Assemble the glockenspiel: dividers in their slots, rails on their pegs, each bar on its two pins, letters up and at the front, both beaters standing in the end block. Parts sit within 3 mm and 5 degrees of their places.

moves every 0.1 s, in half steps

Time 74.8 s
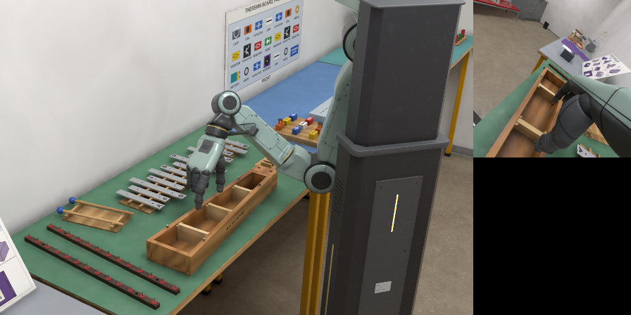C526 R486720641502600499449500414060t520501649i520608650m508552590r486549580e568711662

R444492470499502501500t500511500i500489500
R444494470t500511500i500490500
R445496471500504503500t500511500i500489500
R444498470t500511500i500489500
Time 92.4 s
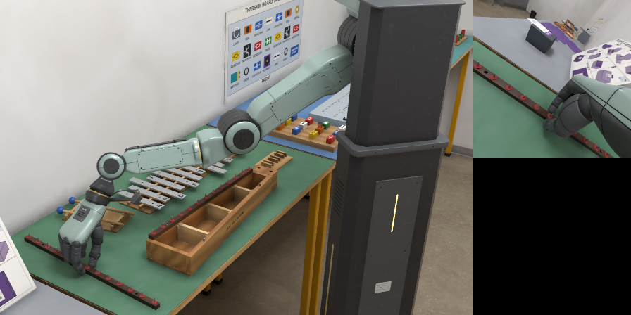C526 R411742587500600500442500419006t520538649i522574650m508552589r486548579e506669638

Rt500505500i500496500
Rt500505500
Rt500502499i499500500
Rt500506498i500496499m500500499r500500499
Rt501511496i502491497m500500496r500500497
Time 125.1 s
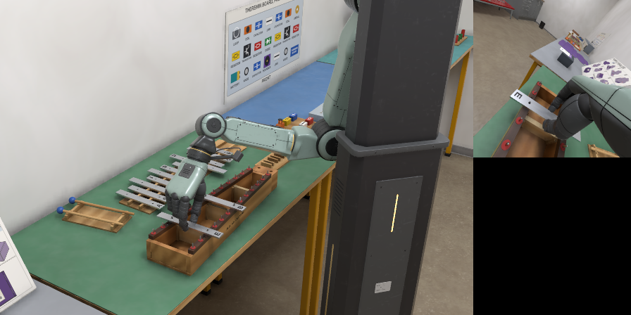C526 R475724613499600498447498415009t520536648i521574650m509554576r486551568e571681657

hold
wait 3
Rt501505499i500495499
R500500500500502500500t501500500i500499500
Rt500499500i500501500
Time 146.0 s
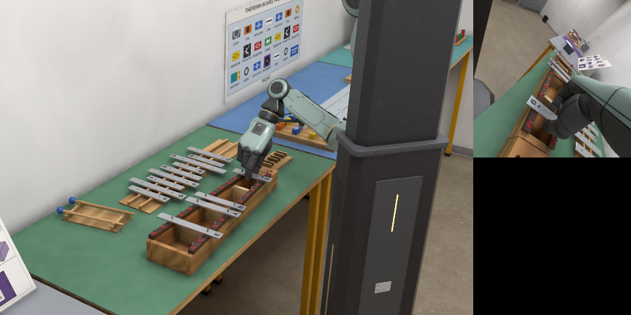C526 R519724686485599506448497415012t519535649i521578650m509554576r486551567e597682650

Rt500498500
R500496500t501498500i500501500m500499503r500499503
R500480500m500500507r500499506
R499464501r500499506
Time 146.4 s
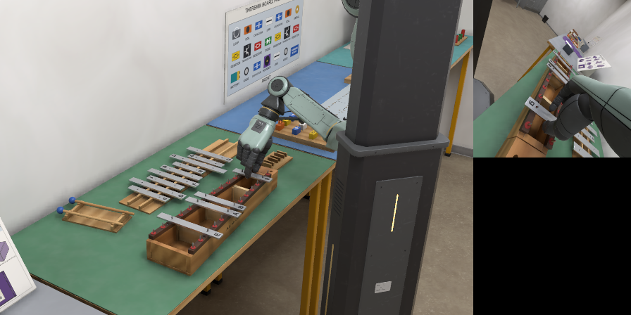C526 R519721687485599506448497415014t520533649i520580650m509553581r486550571e597682650

R489460515t500499500m499500509r500499507
R477464534497502500500r500499506
R461478564495502497500m500499505r500499505
R446494590495502497500m500500502r500499503
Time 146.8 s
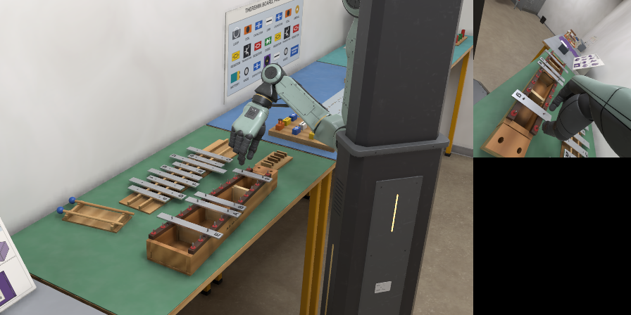C526 R512715697486599504447496415015t520533649i521580650m508552588r486549578e588683659

R439504603496502496500m500500502
R440512604498502494500r500500501
R446518602499502496500
R449522599499502496500
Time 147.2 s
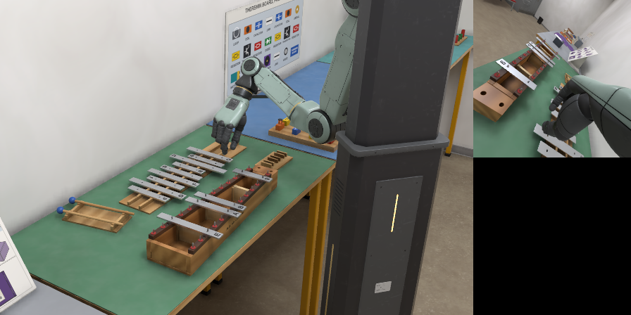C526 R499718719490599501446495416015t520533649i521580650m508552589r486548580e572680679

R455522591499500496500
R460524584500498494500
R461526577500498494500
R469524568500500494500
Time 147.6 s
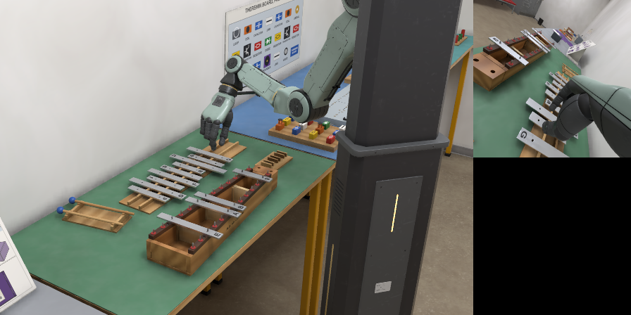C526 R490724738495600499446496416015t520532649i521580650m508552589r486548580e559671697

R472522559500500497500
R474522555500498497500
R479524548502498496500
R482528540
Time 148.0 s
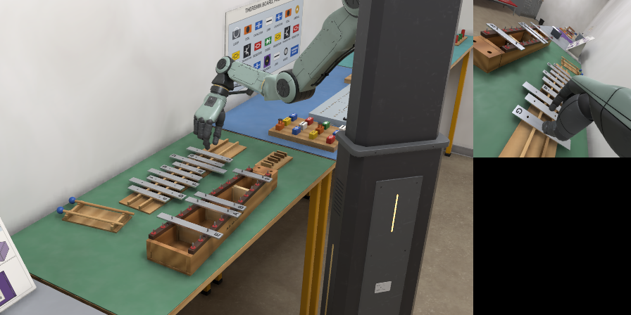C526 R485729749498600498447497415015t520532649i521580650m508552589r486548580e550661710

R487526525501500499500
R494520514
R497512505
hold
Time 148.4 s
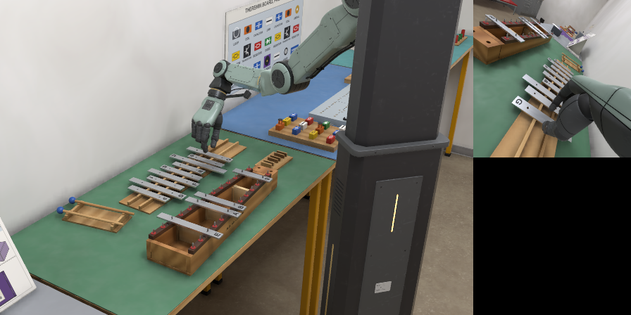C526 R483733752499600498447497415015t520532649i521580650m508552589r486548580e546656715

hold
hold
hold
R501510499
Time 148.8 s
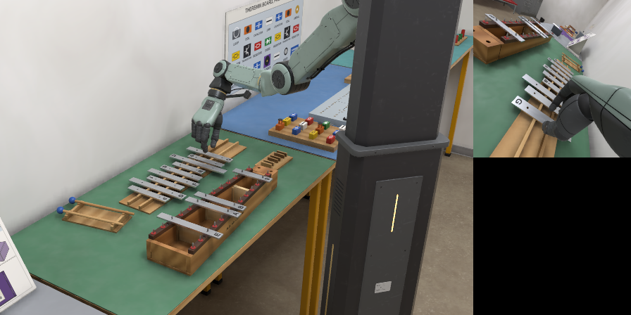C526 R483733752499600498447498415015t520532649i521580650m508552589r486548580e546656715

R501518499
R500518500
R500514500
R500514500
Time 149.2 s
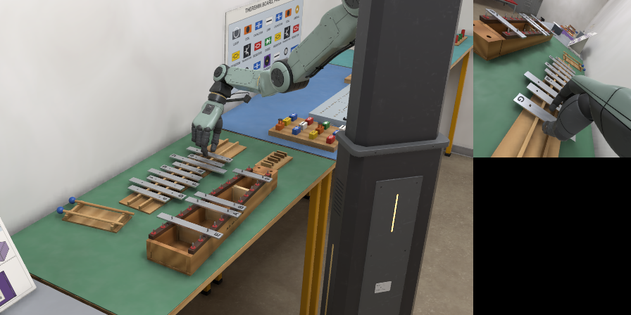C526 R483737752499600498447498415015t520532649i521580650m508552589r486548580e545655716

R500514500
R500510500
R500506500
hold
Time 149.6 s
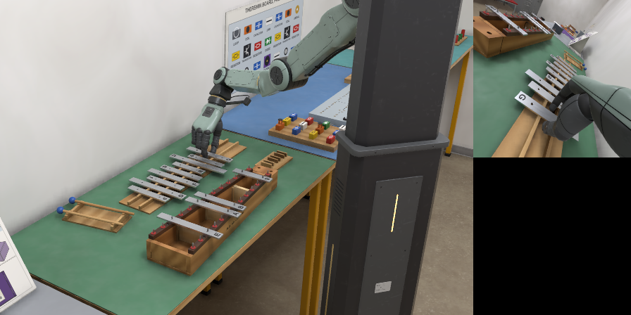C526 R483739752499600498447498415015t520532649i521580650m508552589r486548580e545654717

hold
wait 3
Rt500504500i500496500
Rt500505500i500495500
Rt500505500i500495500
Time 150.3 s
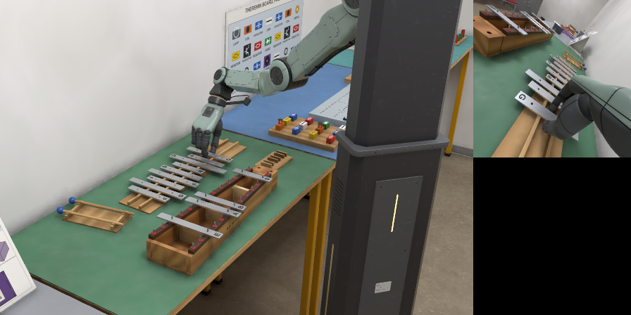C526 R483739752499600498447498415011t520535649i521577650m508552589r486548580e545654717

Rt500505500i501494500
Rt500503499i501496499
Rt500506498i501493498m500500497r500500498
Rt500510497i501490497m500500496r500500496
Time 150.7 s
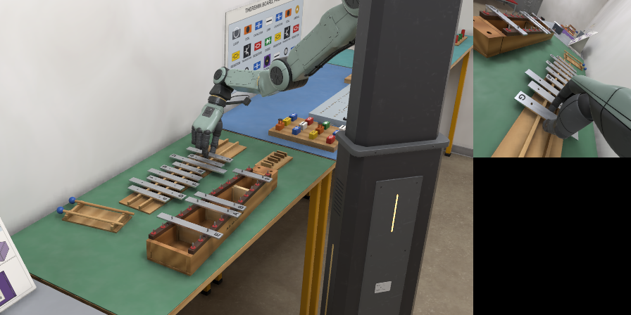C526 R483739752499600498447498415009t520536649i521575650m508553589r486548579e545654717

Rt501511497
Rt501511497i501490497m500500496r500500496
Rm500500496r500500497
R500500500m500500496r500500497
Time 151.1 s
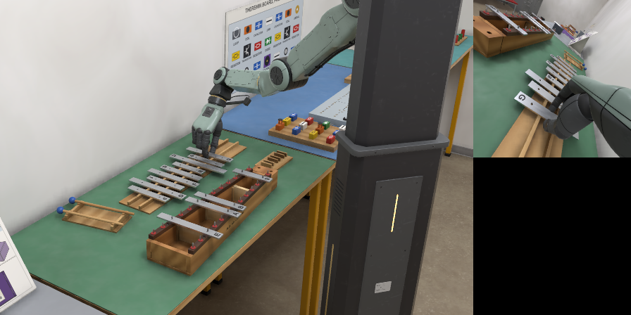C526 R483739752499600498447498415008t519537648i521575650m508553584r487549574e545654717

Rm500500496r500501497
hold
R500490500m500500496r500501497
R500474500
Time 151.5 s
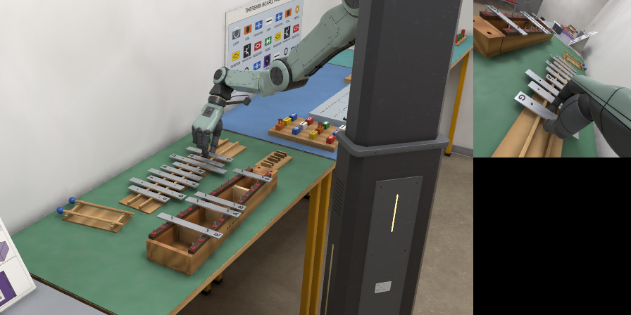C526 R483739752498600498447498415008t519537648i521575650m508553580r486550571e545654717

R501462492m500500497r500501497
R504454478m500501498
R505452461499500499500
R506458444m500501499r500501499
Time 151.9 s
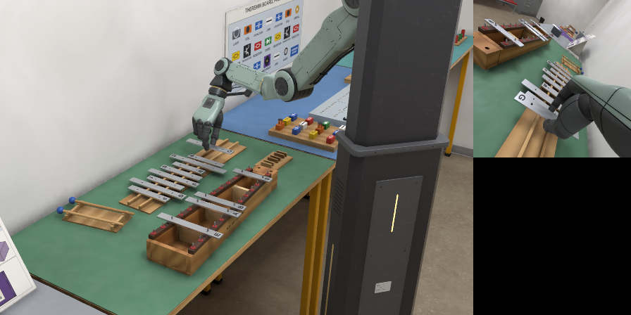C526 R484729747499600498447498415008t519537648i521575650m508554576r486551568e549661710

R504464432
R505466421
R504466405
R501470392
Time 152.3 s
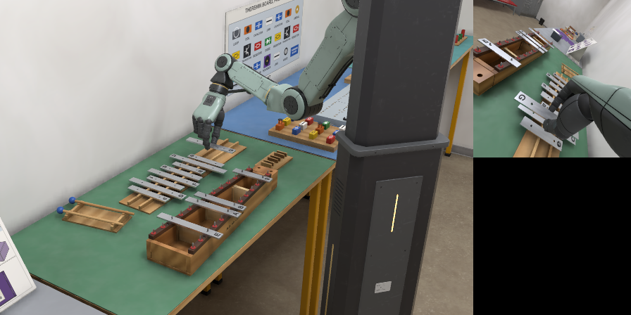C526 R485721730499600499447498415009t519537648i521575650m508554576r486551568e555671696

R497474382
R495480376
R493484375499500501500
R493488375
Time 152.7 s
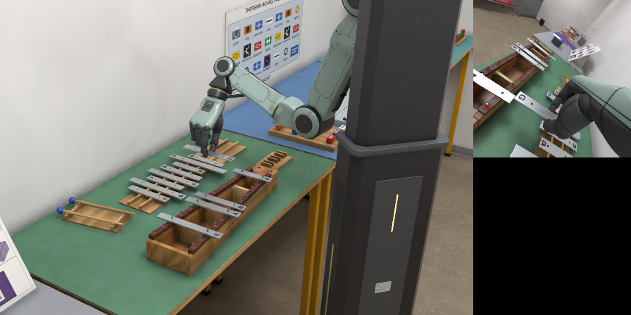C526 R484716703499600499447499415009t519537648i521575650m508554576r486551568e562678680

R493492375499500501500
R496494375500500503500
R499494375
R501496374t502510498
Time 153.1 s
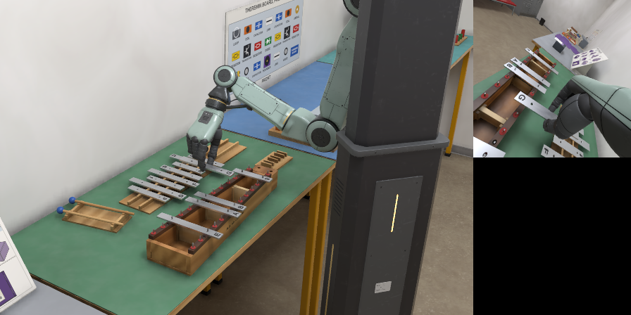C526 R484714676498600501447499415009t519537648i521575650m508554576r486551568e571681668

R501498374
R502500375
R502504375496498501500
R503508380
